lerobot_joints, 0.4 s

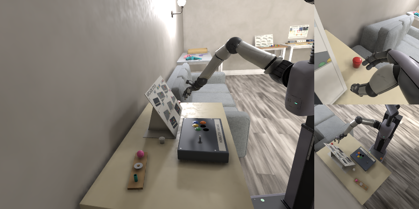R joints 132 32 -28 89 40 13 17, 502 -552 88, 53 0 -85, 0 -100 -1, 45, tips 13 11 105, 20 68 105, 5 68 105, -8 34 55. Torso joints 743. Base. Camera 716 707 553, 0 -93 -37, -100 4 -9
{"j1.pos": 132.2, "j2.pos": 31.8, "j3.pos": -28.3, "j4.pos": 88.6, "j5.pos": 40.1, "j6.pos": 12.7, "j7.pos": 17.5, "grip.pos": 55, "thumb_x.pos": 12.8, "thumb_y.pos": 10.8, "thumb_z.pos": 104.6, "index_x.pos": 20.1, "index_y.pos": 67.6, "index_z.pos": 105.3, "middle_x.pos": 5.0, "middle_y.pos": 68.3, "middle_z.pos": 105.3, "ring_x.pos": -8.3, "ring_y.pos": 33.6, "ring_z.pos": 55.4, "t1.pos": 743.1, "forward.pos": 0.0, "left.pos": 0.0, "turn_left.pos": 0.0}

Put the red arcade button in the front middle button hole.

{"j1.pos": 116.8, "j2.pos": 33.3, "j3.pos": -31.1, "j4.pos": 69.0, "j5.pos": 47.8, "j6.pos": 2.7, "j7.pos": 20.2, "grip.pos": 56, "thumb_x.pos": 12.8, "thumb_y.pos": 10.8, "thumb_z.pos": 104.6, "index_x.pos": 20.0, "index_y.pos": 67.8, "index_z.pos": 105.3, "middle_x.pos": 4.9, "middle_y.pos": 68.3, "middle_z.pos": 105.3, "ring_x.pos": -8.3, "ring_y.pos": 33.6, "ring_z.pos": 55.0, "t1.pos": 743.1, "forward.pos": -0.1, "left.pos": -0.1, "turn_left.pos": 0.0}
